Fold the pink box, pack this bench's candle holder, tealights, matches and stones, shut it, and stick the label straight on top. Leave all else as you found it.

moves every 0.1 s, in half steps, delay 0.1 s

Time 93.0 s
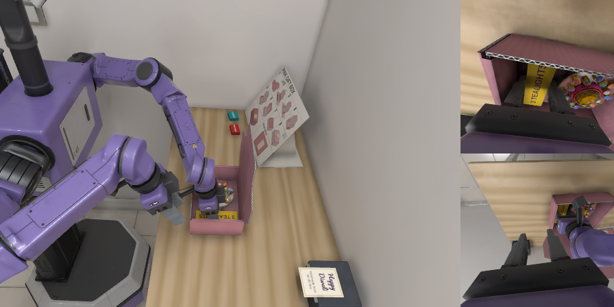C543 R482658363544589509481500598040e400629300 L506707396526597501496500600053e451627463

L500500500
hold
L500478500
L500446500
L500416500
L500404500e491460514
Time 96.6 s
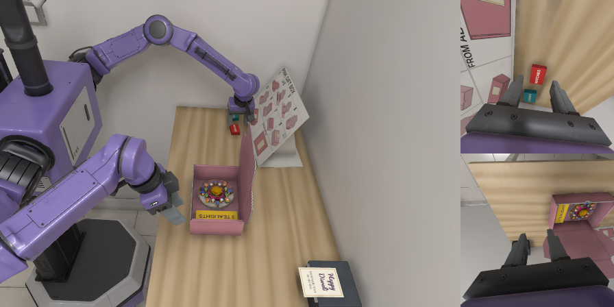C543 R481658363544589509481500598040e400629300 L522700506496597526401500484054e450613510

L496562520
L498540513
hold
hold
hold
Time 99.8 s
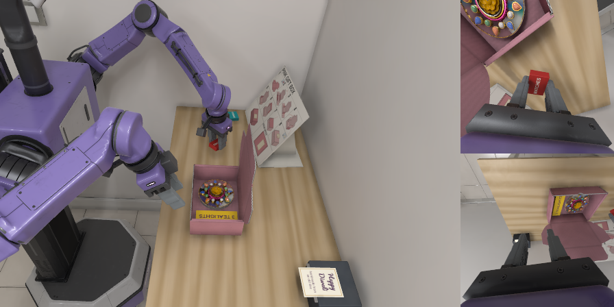C543 R481643362544589509481500598040e401623302 L503685453510599514430497572034e444601501

L500484358497558494500e520522427
L506486359496556493500e519528423
L514488359498554491500e518536416
L523492359499552490500e515544407
L530500361500552489500e513556401
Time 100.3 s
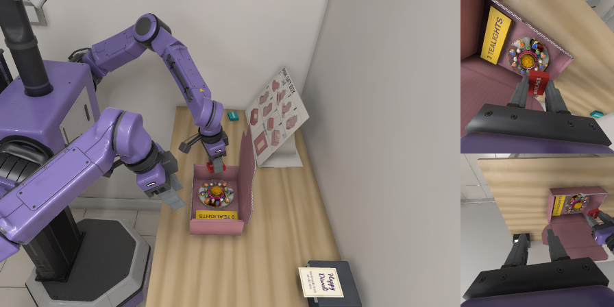C543 R481643362544589509481500598040e401623302 L503682421518598507467500594034e448608483

L536512368502550487500
L534538392500538489500
L529562422500522492500
L519582458499510496500
L511586485
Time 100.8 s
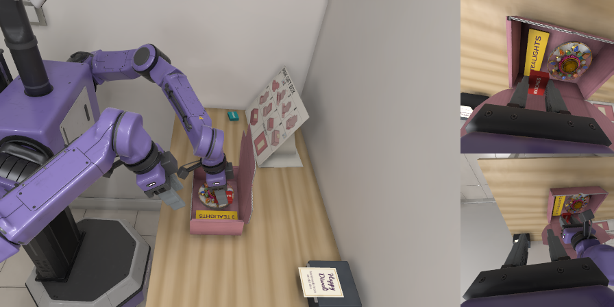C543 R481643362544589509481500598040e401623302 L510689397525597502496499600034e449623463

L506578500e510540496
L501562501
L500538500
hold
hold
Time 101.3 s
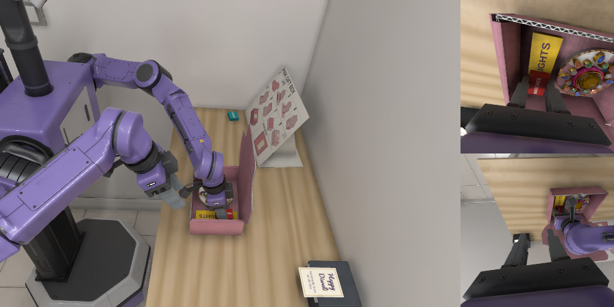C543 R481643362544589509481500598040e401623302 L511703396526597501497500600034e451629462

L500500503
hold
L501500501500500500510
L500500500500500500507
L500494500
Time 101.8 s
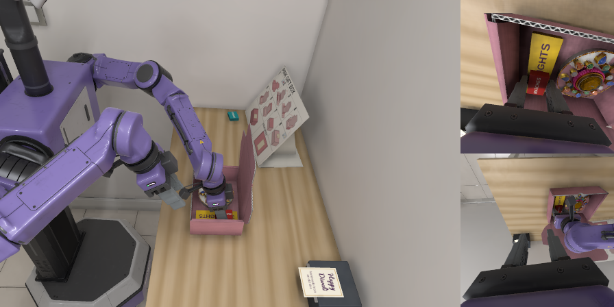C543 R481643362544589509481500598040e401623302 L511703396526597501497500600044e451629462

L500466500
L500432503
L497408511
L493402528500496500500e497442535
L489416565500484506500
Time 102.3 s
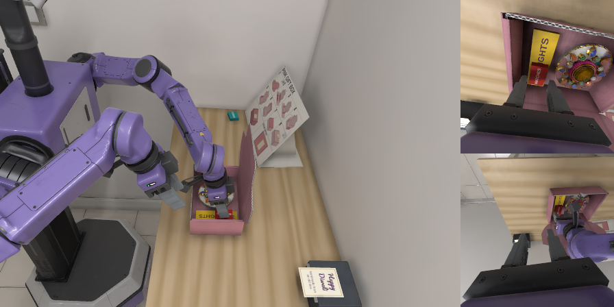C543 R481643362544589509481500598040e401623302 L511691397526597501497500600041e450621465

L485434598497468511500
L484452627496456517500
L483462638498450518500e495446600
L486470641499446517500e490456596
L487474640501446516500e486462591
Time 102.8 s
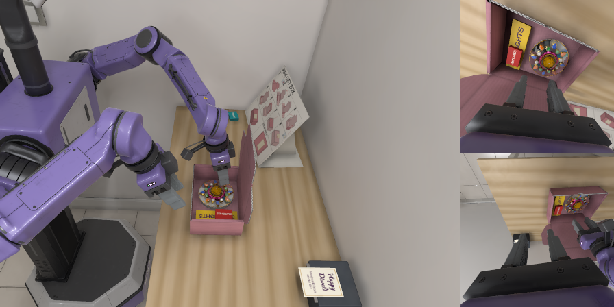C543 R481643362544589509480500598040e401623302 L507678420517598504470501596041e449607486

L491478641502446514500e481466586
L493480643505446514500e478472580
L497484644505446512500e476476574
L500486644507446510500e476480568
L505490645507446507500e475484564
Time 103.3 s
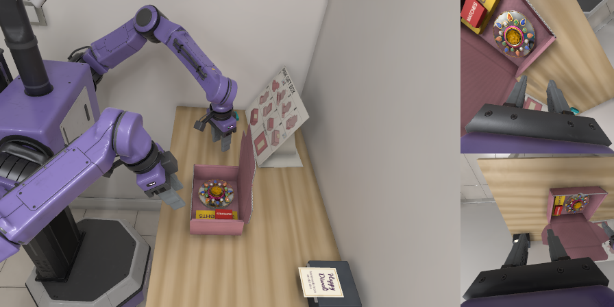C543 R481643362544589509480500598040e401623302 L506673451505599510435495576041e444601504

L508492645508446506500e476488557
L513494643508446503500e478492550
L517496642510446502500e481496545
L524500641511446498500e487502539
L530504639512448495500e492508532
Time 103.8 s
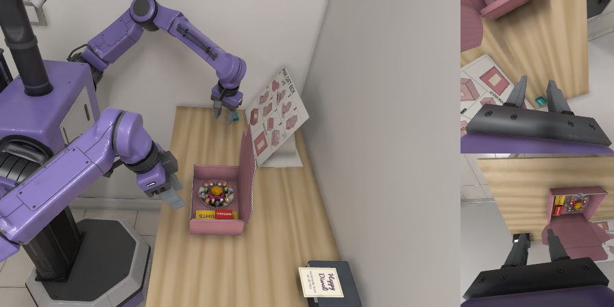C543 R481643362544589509480500598040e401623302 L508672482496599515410490543041e439599516

L537510637510448493500e499514525
L543516635512448492500e508522520
L550528628510448491500e519532512
L553544620512448489500e530542505
L550568601510450488500e535550500
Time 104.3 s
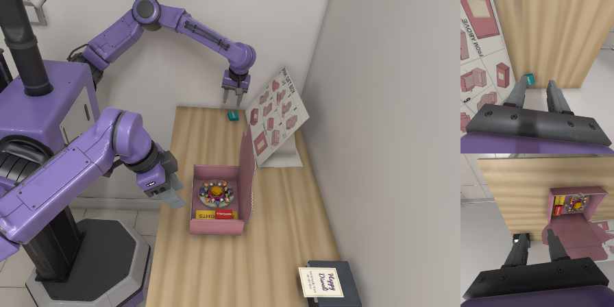C543 R481643362544589509480500598040e401623302 L517675512494598521400493503041e441605520

L539588581510456488500e534552499
L522600556507472490500e527548503
L507594537e518540508
L501564518e510526507
L498532507501500499500e504512504
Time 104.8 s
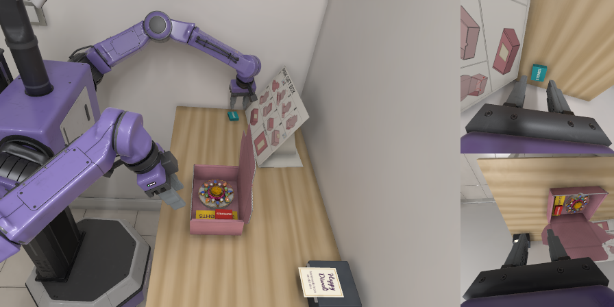C543 R481643362544589509481500598040e401623302 L523694527494597525402500478041e447615521

hold
hold
hold
L492524512500500500517
L485550525500498500500
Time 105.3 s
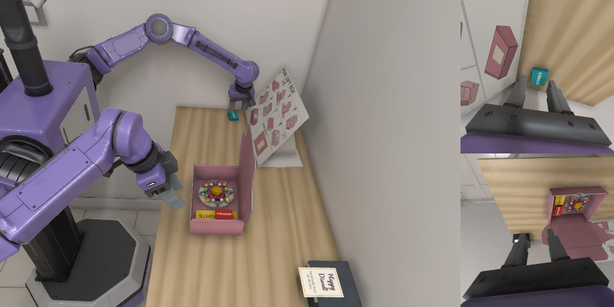C543 R481643362544589509481500598040e401623302 L523696528495597525402500478044e447615521

L483566529
L489562524
L494542514
hold
hold
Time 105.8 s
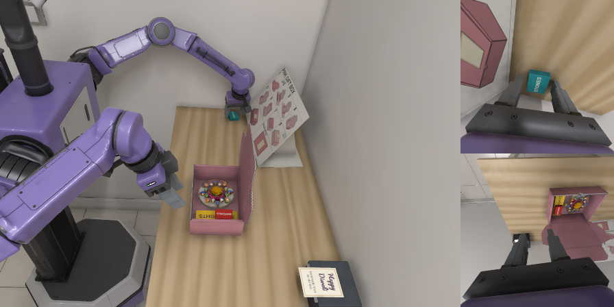C543 R481643362544589509481500598040e401623302 L520708533494597525403500477058e448619523

hold
hold
L501500501500500500476
hold
L500500500
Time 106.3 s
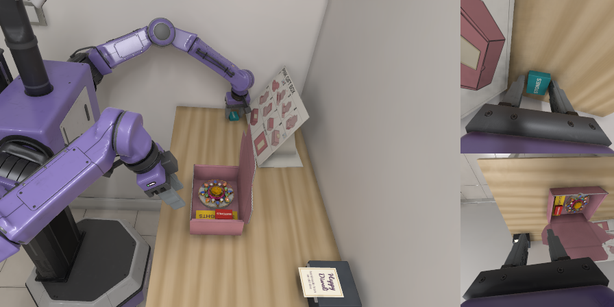C543 R481643362544589509481500598040e401623302 L520708533494597525403500477039e448619523

hold
L499496499
L500478500
L500456500e490484507
L500440500
L500440500
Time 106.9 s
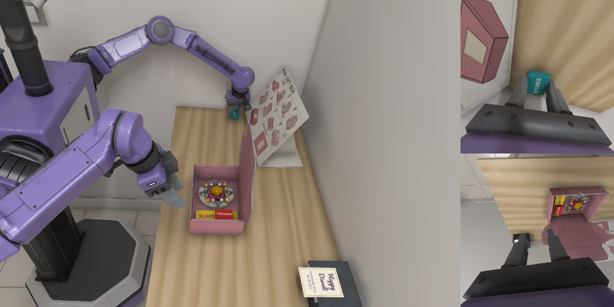C543 R481643362544589509481500598040e401623302 L520702533494597525403500477038e446616524

L500458500
hold
hold
hold
hold
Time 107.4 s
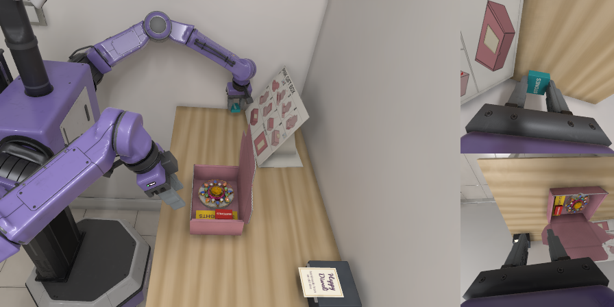C543 R481643362544589509481500598040e401623302 L520697533494597525403500477038e445614524

L482486457
L468472412e484454482
L460462377e481444468
L460462368499502501500e486452461
L463468368497516503500e489460461
L467472367493530504500e489466467
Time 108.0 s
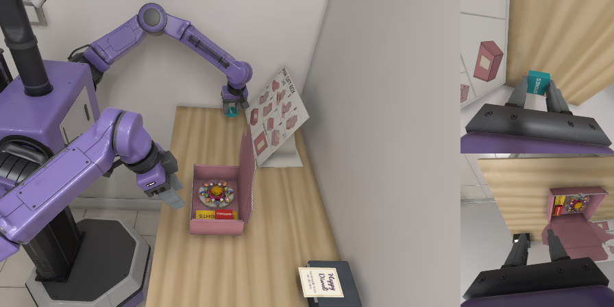C543 R481643362544589509481500598040e401623302 L514691512495597525402501478038e442604517

L470476367490544504500e491474473
L472476363490552504500e494480473
L472480363491556502500e498484472
L474480363491558502500e501488469
L477482363492560500500e506492465
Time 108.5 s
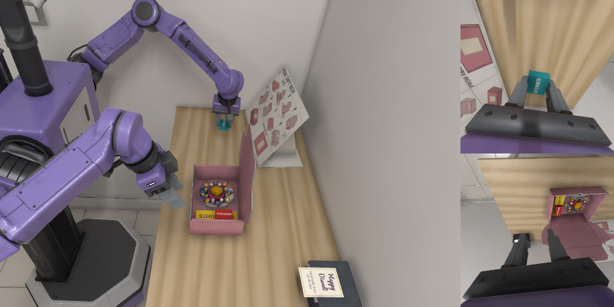C543 R481643362544589509481500598040e401622302 L507686482501598521401498514038e441599510

L477484363492560500500e509498459
L479486362494562500500e510502455
L480486363496564498500e513506450
L482488362497566497500e515510445
L480490363499566496500e515514443
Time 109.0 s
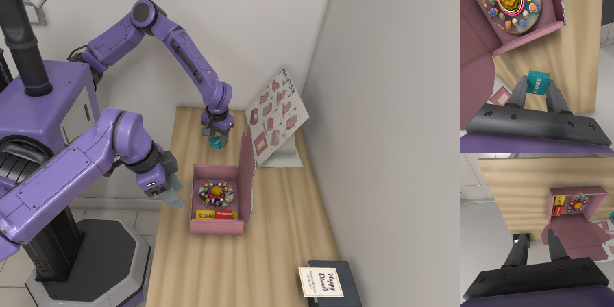C543 R481643362544589509481500598040e401623302 L503682451510599514419500558038e443599500

L483492363500566494500e517518438
L483494363500568494500e515522434
L484498362502570493500e516528428
L484502362503572492500e513534426
L487508362505572490500e510540420
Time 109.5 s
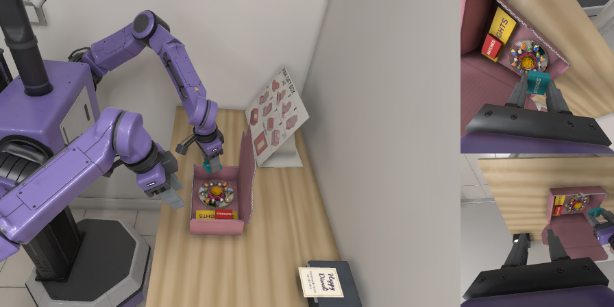C543 R481643362544589509481500598040e401623302 L499681420519598507459501591038e447605484

L488518366503566492500e508546420
L490542392502548493500e507550428
L493566425e507550442
L499582463e509546462
L502584487499502499500e511540479
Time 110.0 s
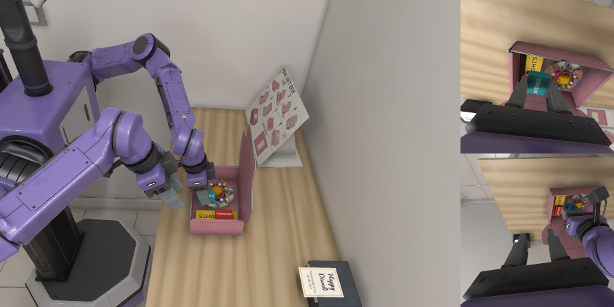C543 R481643362544589509481500598040e401623302 L496689396525597501496500600038e449616469

L503576500e510534491
L501562501e507526493
L499538501e504516496
hold
hold
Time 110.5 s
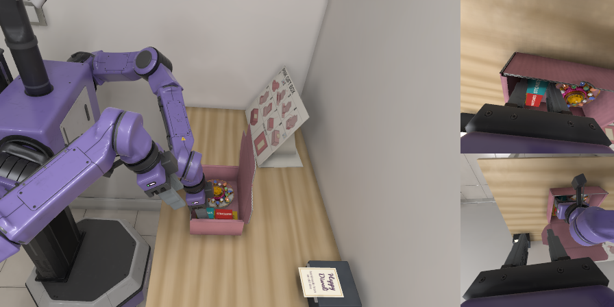C543 R481643362544589509481500598040e401623302 L497703395526597501497500600038e450621467

L501500501
hold
L500500500500500500510
L500500500500500500507
hold
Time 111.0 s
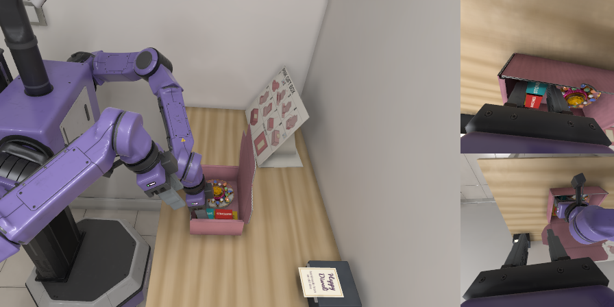C543 R481643362544589509481500598040e401623302 L497703395526597501497500600045e450621467

hold
R504496502500496500500 L500494500
R522484504496482504500 L500464500
R545472507490464507500e539466521 L500430500501502499500
R562468511487452509500 L500400503503510494500
R570472514487446509500 L501386507505520490500e485448525
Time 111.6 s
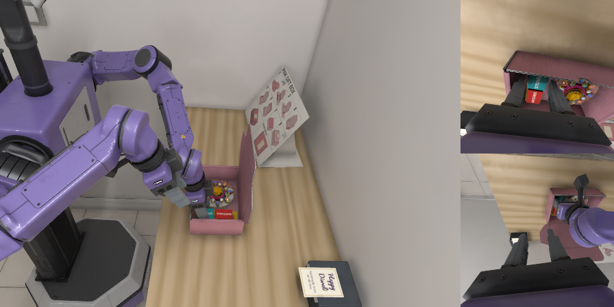C543 R486640363540591511467503595040e407618305 L497695395526596501498500600045e449616468

R573480514488446508500 L504374516509538483500e483440540
R573486514488446508500 L506368527514552476500e482438554
R574496516488446508500 L511368547519562474500e482438571
R574504516487446507500 L514376566522564477500e487448586
R573514517487446507500 L522390586525564483500e492464600
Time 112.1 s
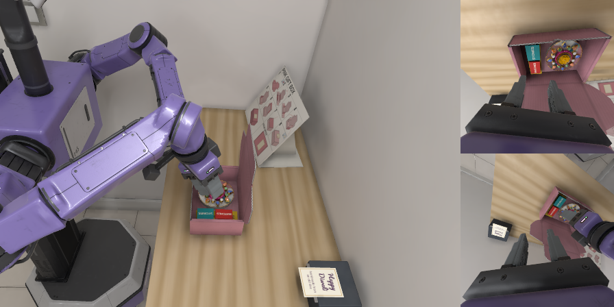C543 R502636366527595517431507572040e422611316 L498667401541591498531488594045e445603481

R570522517488446508500 L530404600526562490500e497482606
R566530518487446509500 L538420612527562500500e503502606
R563534518487446509500 L545432619525562510500e507518599
R559540517487446509500 L554448624523564519500e512534584
R553548516488446511500 L564460626522566526500e517544563
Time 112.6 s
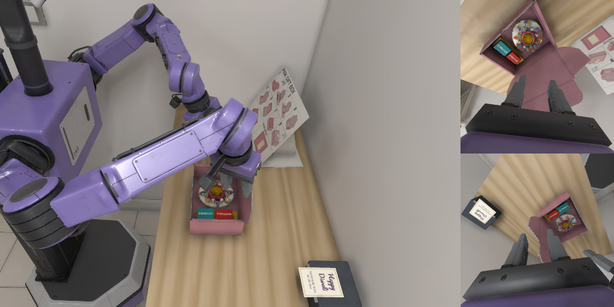C543 R517642370513598516407506537040e438612330 L505647424542591494570472565045e445603504

R546556515490448512500 L573478620517566533500e526550531
R538560514490450512500 L579500609514566539500e533554494
R524564511493460510500 L573540582510566543500e543564458
R511566509494474505500 L560576553504562543500e545574431
R503564506497488503500 L536598521502544531500e536568448
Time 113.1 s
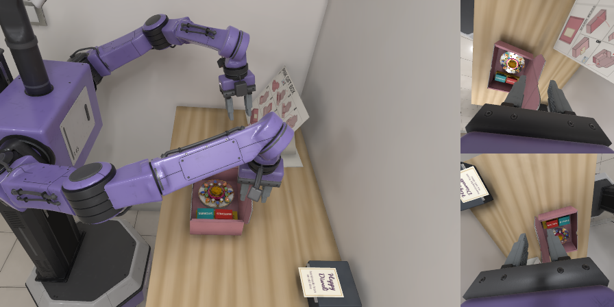C543 R526655374499599511400499500040e449618342 L521647448511599490598491518045e453616502

R500560503 L514602501501524516500e523556481
R498552504 L500588492e514540509
R497544506 L496574493500502500500
R497528506 L497544494
L500522497
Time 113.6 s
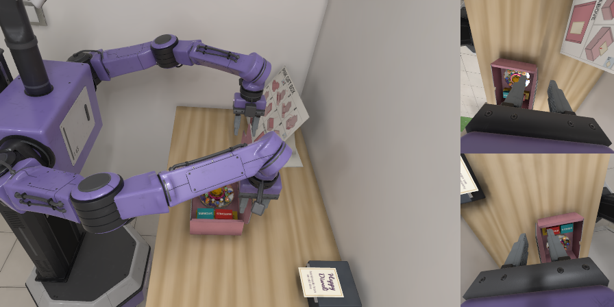C543 R526667375497599510400498497040e449623340 L524666449498599489600502503045e456625501

hold
hold
hold
hold
hold
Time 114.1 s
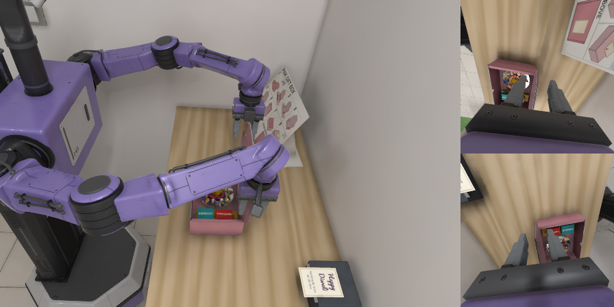C543 R526668375498599510400498497040e449623340 L524668448498599489600502503045e456625502

R500500500500500500460 L500500500500500500460
L499500499500500500460
R500500500 L499500501500500500460
L499500501500500500487
L500500500
hold
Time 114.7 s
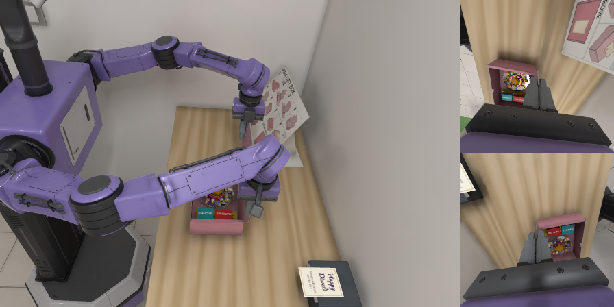C543 R526668375498599510400498497006e449623340 L524668448498599489600502503006e456625502

R494500500500512500500 L496500498500490500500
R486500499500532500500 L486498497501470501500
R477500502500550500500 L479498495501450501500
R474500505500560500500 L475498493501440501500
R474500507499562501500e478482476 L475498490501438501500e489480521
R477498510499562501500e481484482 L478498488501436501500e491480514
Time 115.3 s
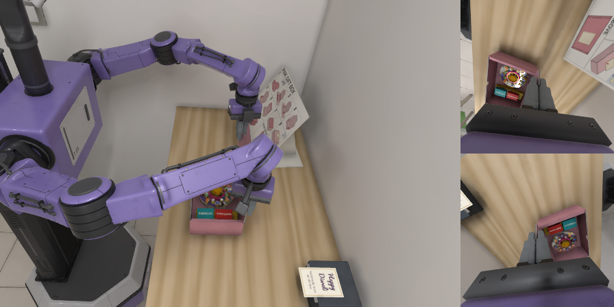C543 R522668375501599510404498527006e445619335 L520668448502599490595502532006e454621506

R477498513499562501500 L478498485501436501500e490478507
R477500516500564500500 L478498482501436499500e489472502
R477500519500564497500 L477500481500438497500e489472502
R476500522500562494500 L477500478502438496500e486470499
R478502523500562494500 L478502476500438494500
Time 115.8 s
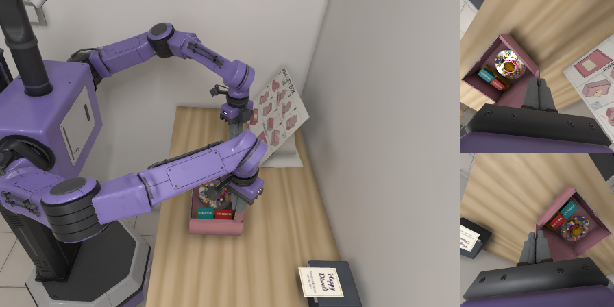C543 R517668377507600507428500569006e440615331 L516668445507599493568501573006e452616508

R476502525502562493500 L478502476498438491500
R476504525503560489500 L477504475498440489500
R476506525505560487500 L477506475496440487500e483466494
R476508525506558483500 L477508475495440483500e482466492
R476512525507558478500 L476512474492442477500e479464492
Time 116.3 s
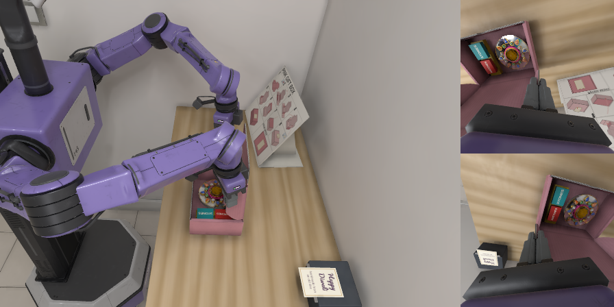C543 R512669382517598504468502595006e435608329 L511669440517598497527498596006e448608506

R474518522510550469500 L473518476493450469500e472456493
R468526519510542461500e460488469 L468524480493458460500e466452493
R464534511509530451500e455496460 L465532486493470452500e462448491
R463542507506518445500e458506457 L462540489495482445500e461448481
R465548503504508442500e466516460 L465548494497494440500e463452463
